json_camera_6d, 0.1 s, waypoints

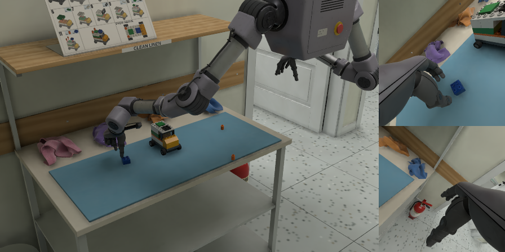R 478 -247 2050, 2 90 44, -60 -34 72, 96, tips 15 -12 123, 26 105 124, 5 106 125, -16 106 122, -40 102 103. L -289 103 1743, 2 89 45, 38 41 -83, 48, tips 15 -16 125, 23 -79 125, 5 -79 126, -11 -40 66, -27 -38 60. Base. Camera 935, -1 -90 -44
{"right": {"position": [0.478, -0.247, 2.050], "rotation": [-0.797, 0.282, -0.535, -0.604, -0.343, 0.719], "gripper": 0.096, "thumb": [0.015, -0.012, 0.123], "index": [0.026, 0.105, 0.124], "middle": [0.005, 0.106, 0.125], "ring": [-0.016, 0.106, 0.122], "little": [-0.040, 0.102, 0.103]}, "left": {"position": [-0.289, 0.103, 1.743], "rotation": [0.927, -0.182, 0.329, 0.375, 0.409, -0.832], "gripper": 0.048, "thumb": [0.015, -0.016, 0.125], "index": [0.023, -0.079, 0.125], "middle": [0.005, -0.079, 0.126], "ring": [-0.011, -0.040, 0.066], "little": [-0.027, -0.038, 0.060]}, "base": [0.000, 0.000, 0.000]}

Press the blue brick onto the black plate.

{"right": {"position": [0.477, -0.247, 2.051], "rotation": [-0.797, 0.281, -0.535, -0.604, -0.343, 0.719], "gripper": 0.096, "thumb": [0.015, -0.012, 0.123], "index": [0.026, 0.105, 0.124], "middle": [0.005, 0.106, 0.125], "ring": [-0.016, 0.106, 0.122], "little": [-0.040, 0.102, 0.103]}, "left": {"position": [-0.289, 0.102, 1.743], "rotation": [0.926, -0.180, 0.331, 0.376, 0.408, -0.832], "gripper": 0.051, "thumb": [0.015, -0.014, 0.125], "index": [0.023, -0.080, 0.125], "middle": [0.005, -0.080, 0.126], "ring": [-0.011, -0.040, 0.066], "little": [-0.027, -0.038, 0.060]}, "base": [0.000, 0.000, 0.000]}
